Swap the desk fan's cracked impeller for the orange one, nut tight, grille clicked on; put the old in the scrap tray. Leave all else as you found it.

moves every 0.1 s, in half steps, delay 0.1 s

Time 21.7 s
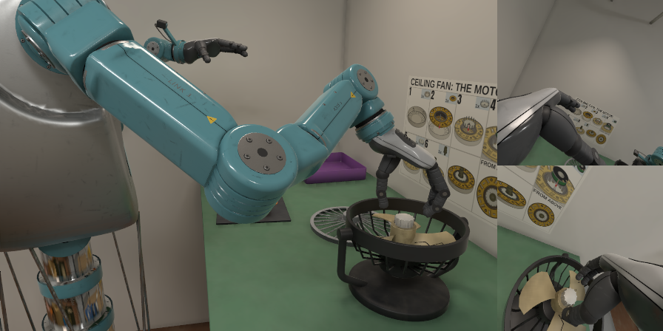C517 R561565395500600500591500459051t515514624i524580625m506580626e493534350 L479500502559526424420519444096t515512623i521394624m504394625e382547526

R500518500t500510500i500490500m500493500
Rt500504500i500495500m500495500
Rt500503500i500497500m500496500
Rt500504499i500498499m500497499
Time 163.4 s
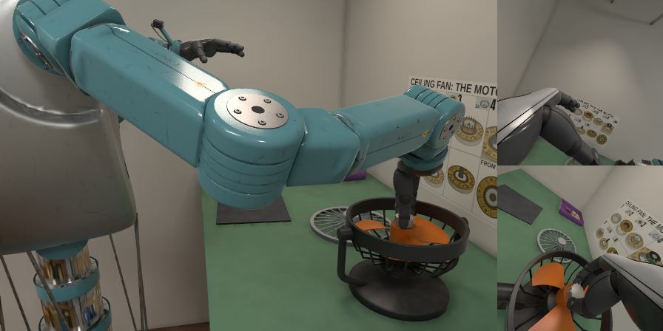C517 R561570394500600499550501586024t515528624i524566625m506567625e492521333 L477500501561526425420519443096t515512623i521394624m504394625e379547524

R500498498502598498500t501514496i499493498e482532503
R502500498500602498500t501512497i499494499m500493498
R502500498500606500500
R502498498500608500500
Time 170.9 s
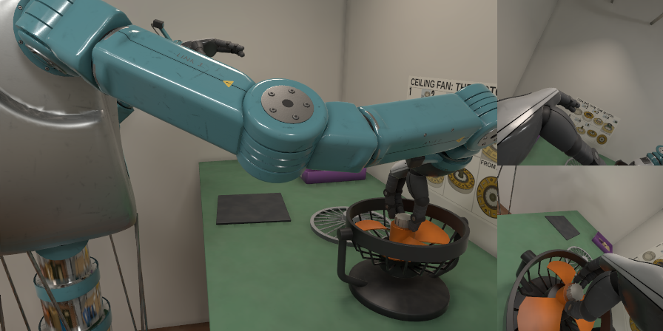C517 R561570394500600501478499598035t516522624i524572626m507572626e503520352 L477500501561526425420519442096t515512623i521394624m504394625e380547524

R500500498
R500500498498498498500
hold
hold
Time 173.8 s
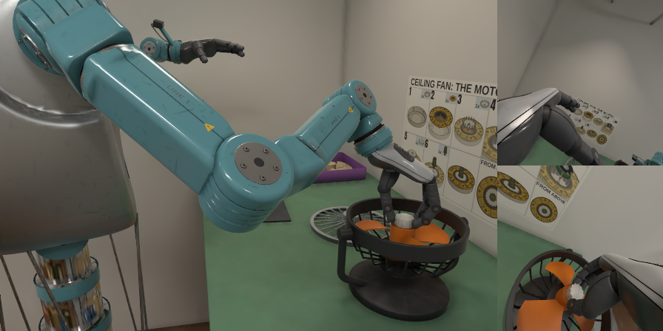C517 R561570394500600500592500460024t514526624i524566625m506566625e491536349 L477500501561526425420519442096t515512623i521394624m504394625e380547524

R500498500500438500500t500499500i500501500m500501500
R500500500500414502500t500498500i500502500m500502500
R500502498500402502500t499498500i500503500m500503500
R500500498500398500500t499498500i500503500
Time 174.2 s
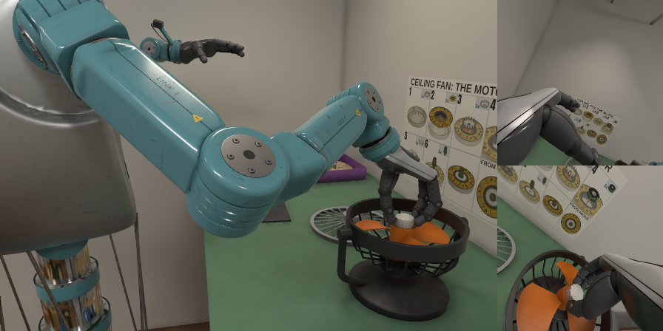C517 R561570394500600499600500508029t515524624i524568625m506568626e489532339 L477500501561526425420519443096t515512623i521394624m504394625e379547524

R498500500502398500500t500499500i500503500m500503500
R500500500502402502500
R502500500502406502500t501499500
R502500500502406500500i499501500m500501500
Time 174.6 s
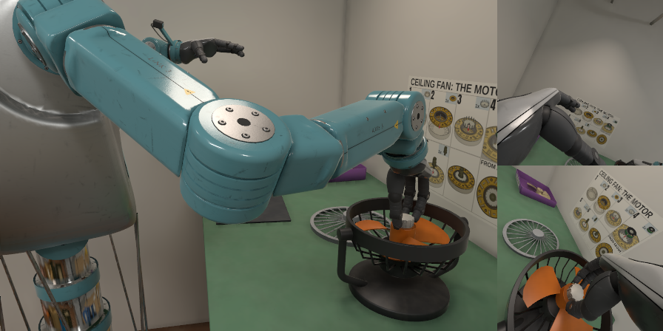C517 R561570394500600499570501572033t514523624i524571625m506571626e489524331 L477500501561526425420519442096t515512623i521394624m504394625e379547524

R500500500500402500500
R500500500500398500500
R500500500500396500500
R500500502500410500500
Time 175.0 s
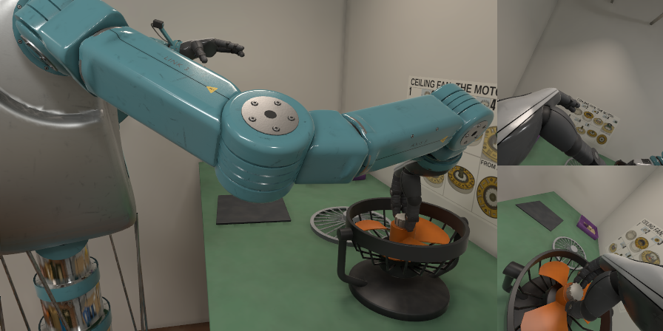C517 R561570394500600500506500600035t515522624i523572625m506572626e496523341 L477500501561526425420519442096t515512623i521394624m504394625e380547524

R498498502500434500500
R498500500498462500500
R500500498498484500500
R500500498498496500500
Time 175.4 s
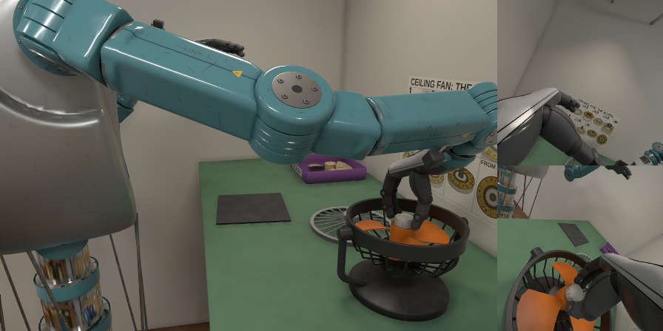C517 R561570394500600501465499594035t515522624i523572625m506572626e505518357 L477500501561526425420519442096t515512623i521394624m504394625e380547524

hold
hold
hold
Rt500502500i500497500m500497500
Rt500505500i500495500m500494500
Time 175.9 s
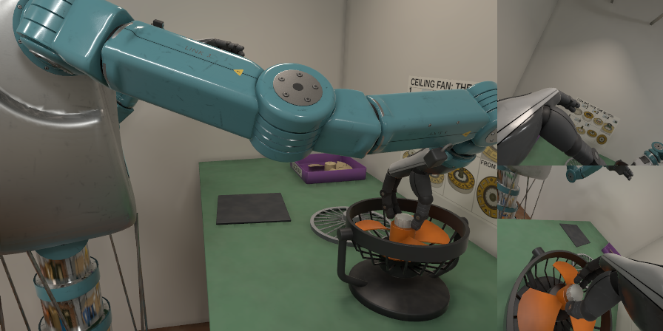C517 R561570394500600500464500593035t515522624i523572625m506572626e505517358 L477500501561526425420519442096t515512623i521394624m504394625e380547524

R500500500500502500500
R500500500500508500500t500504500i500496500
R500502500500532500500t500504499i500498499m500497498
R500502500500560500500t501516496i499493498m500492497
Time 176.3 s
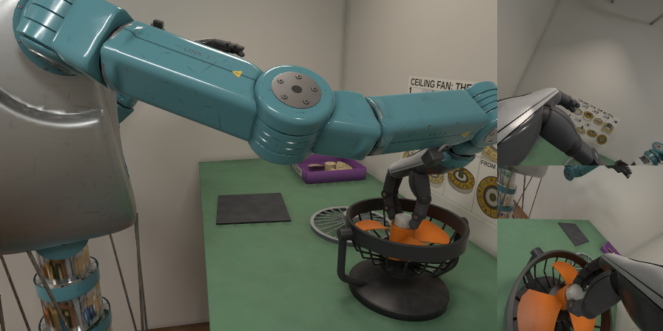C517 R561570394500600500469500595027t515525624i524567625m506567626e505518357 L477500501561526425420519442096t515512623i521394624m504394625e380547524

R500500498500582500500t503525492i499489497m500488495
R500500498500592500500e448512405
R500500500502596500500i498488497m499487496
R500500500502596500500t503519494i498489497m499489496e459498436
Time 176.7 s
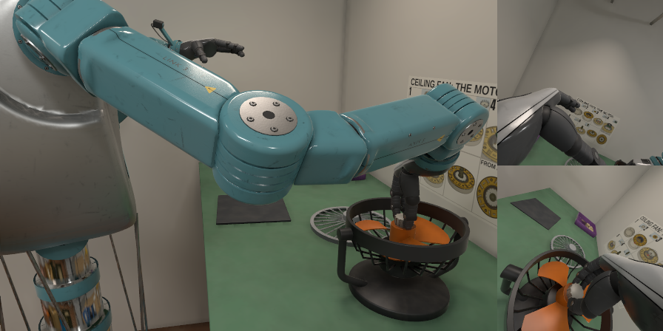C517 R561570394500600499528501596023t514528624i524566625m507566625e496523340 L477500501561526425420519443096t515512623i521394624m504394625e379547524

R500500500502596500500t503517495i498491498m499490497e467508461
R500500500500596500500t504513496i499493498m500492497
R500500500500596500500t504511498i499495499m500493498
R502500500500598498500t506509498m500494498
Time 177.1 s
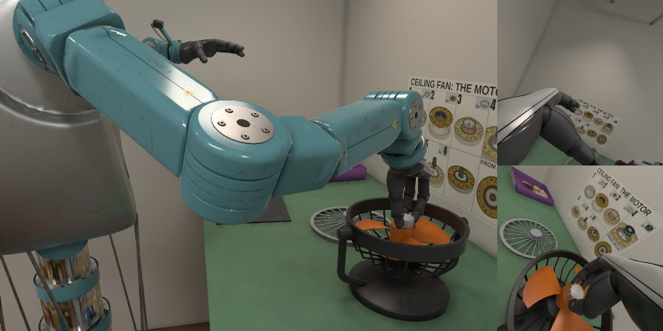C517 R561570394499600499583501556023t512528624i525565625m506566625e489524331 L477500501561526425420519443096t515512623i521394624m504394625e380547524

R502498498502582498500t507508498i498496499m500494498
R502498498502556498500t509507499i498496499m500495498
R500498502500530500500i498496499
hold
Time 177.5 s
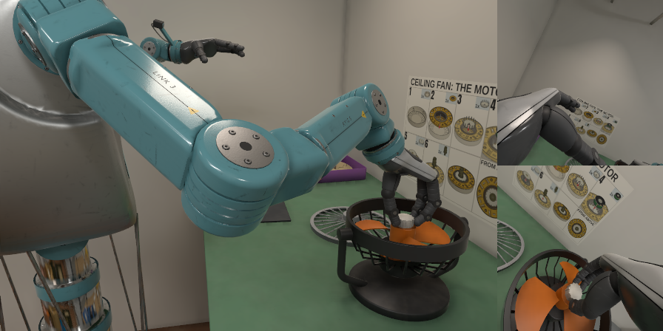C517 R561570393501600500600499509023t511527624i524567626m507564625e489529335 L477500501561526425420519443096t515512623i521394624m504394625e380547524

Rm499499500
hold
hold
R499500506502514502500
R499500506502534502500
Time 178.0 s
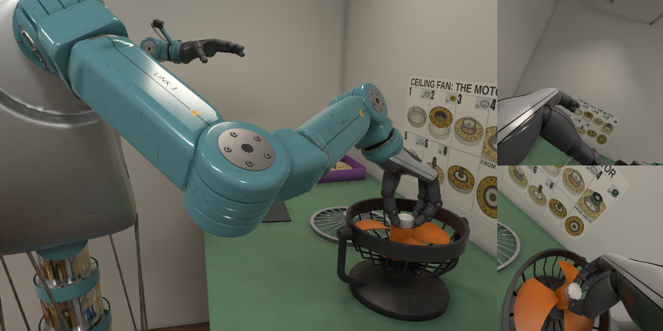C517 R561570393500600499600500506023t511527624i523567626m506564625e489530336 L477500501561526425420519443096t515512623i521394624m504394625e380547524

R499498506500538500500t508506499
R501500504500530500500t506507498
R501500504500518500500t506508498
Rt506510498i499495498m500497499
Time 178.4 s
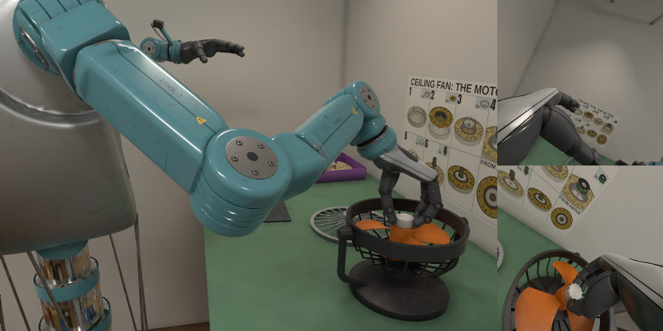C517 R561570394500600500598500482025t514526624i523566625m506565625e490533342 L477500501561526425420519442096t515512623i521394624m504394625e380547524

Rt506511497i499494498
Rt506513497i499493498m500496499
Rt505512498
Rt502505499i500497499m500499499
R501498504t500499500i500501500m500501500
Rt501498500m500502500
Rt501498500i500502500m500502500
R500490502t501498500i500503500m500502500
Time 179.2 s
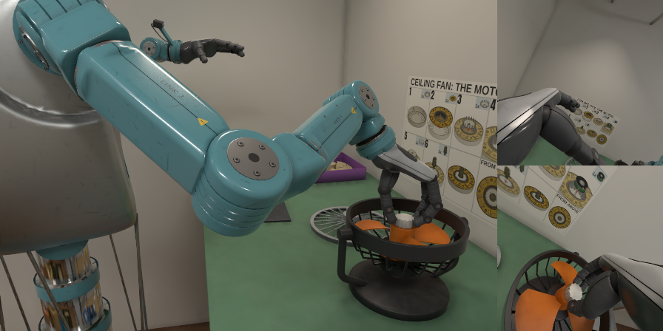C517 R561570394500600500598499481027t513525624i524568625m506566625e490534343 L477500501561526425420519442096t515512623i521394624m504394625e380547524

R500480500t501496500i500505500m500505500
R500468500t501491500i500510500m500512500
R500460500t501486500i500514500m500516500
R500462500t501483500i500517500m501517500
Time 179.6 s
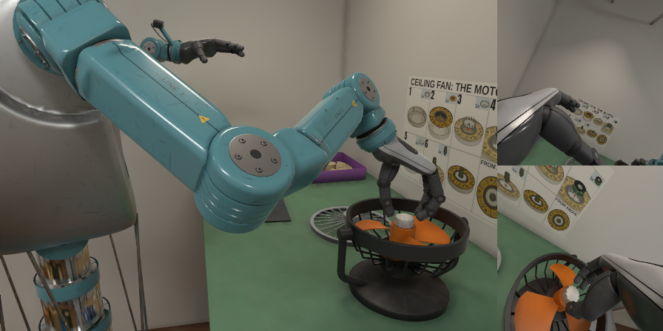C517 R561566394500600500598500481038t514520624i524574625m506573625e491532343 L477500501561526425420519442096t515512623i521394624m504394625e380547524

R500474500t500484500i500516500m501516500
R500486500t500489500i500510500
hold
hold
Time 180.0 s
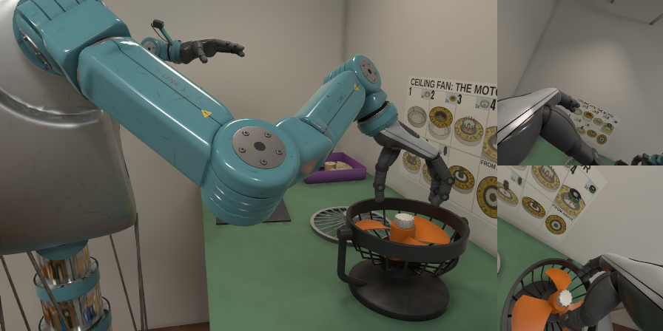C517 R561560394500600500598500481077t515501624i524593625m507593625e493531343 L477500501561526425420519442096t515512623i521394624m504394625e380547524

hold
hold
hold
R500502500
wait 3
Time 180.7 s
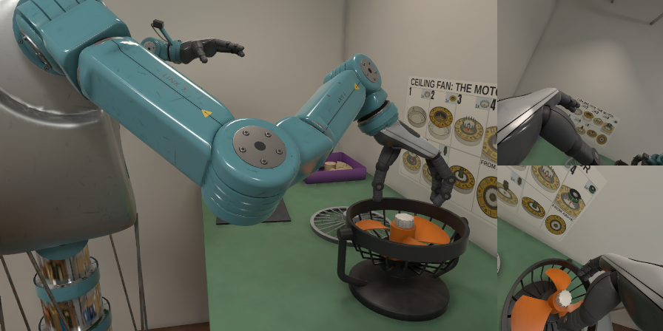C517 R561560394500600500598500481080t515499624i524594625m507594625e493531343 L477500501561526425420519443096t515512623i521394624m504394625e380547524

hold
Rt500498500i498503500m499489498
Rt500494500i495507500m498468487
Rt500491499i493509499m499454464
Rt501491499i494507498m501464458
Rm501483469
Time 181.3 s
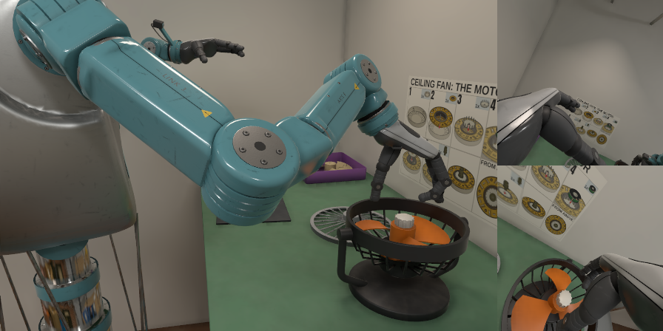C517 R561560394500600500598500481073t515493624i519602625m505560609e493531343 L477500501561526425420519443096t515512623i521394624m504394625e380547524

hold
Rm500498493
Rm500500495
hold
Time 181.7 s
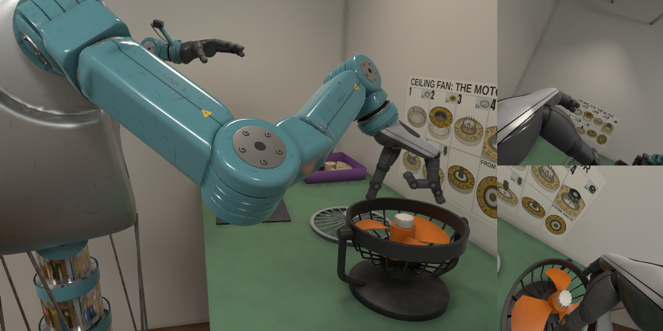C517 R561560394500600500598500481069t516488623i516601625m506543578e493531343 L477500501561526425420519442096t515512623i521394624m504394625e380547524

hold
R497500529506500499500t499505501i499500500
R493500560514500498500t499510501i499496500
R489502585518500497500
